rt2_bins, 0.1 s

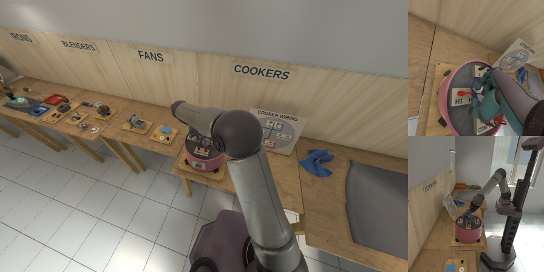R 420 442 191, -22 -1 -98, 90 -39 -20, 11, tips 17 29 107, 18 65 108, 6 44 74, -10 42 64, -21 39 59. Base. Camera 9 190 795, 56 28 -78, 45 -89 0

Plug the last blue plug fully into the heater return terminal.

0 128 128 128 116 127 119 226 128 128 128 128 128 128 128 128 128 128 128 128 128 128 128 128 128 128
